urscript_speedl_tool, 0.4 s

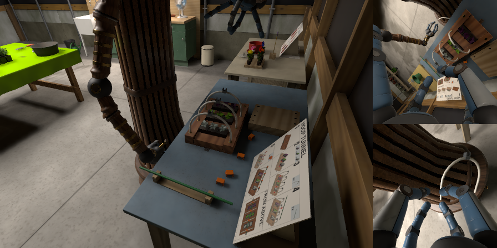R -227 945 1002, 5 64 77, -7 77 -64, 40, tips 0 -29 179, 29 0 179, 0 30 179, -29 0 179. L 205 211 1052, -44 84 -32, 37 50 78, 23, tips 0 21 179, 146 0 158, 0 -21 179, -146 0 157. Base. Camera 1510, -2 58 81, 100 4 0

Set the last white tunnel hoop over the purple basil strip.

speedl(in_tool([0.002, 0.011, 0.008, 0.00, 0.00, 0.00]), a=5) # right
rq_move(203) # right
set_thumb([0.000, 0.000, 0.000]) # right
set_index([0.000, 0.000, 0.000]) # right
set_middle([0.000, 0.000, 0.000]) # right
set_ring([0.000, 0.000, 0.000]) # right
speedl(in_tool([-0.002, 0.007, 0.011, 0.00, 0.00, 0.00]), a=5) # left
rq_move(225) # left
set_thumb([0.000, 0.000, 0.000]) # left
set_index([0.000, 0.000, 0.000]) # left
set_middle([0.000, 0.000, 0.000]) # left
set_ring([0.000, 0.000, 0.000]) # left
set_base([0.000, 0.000, 0.000])
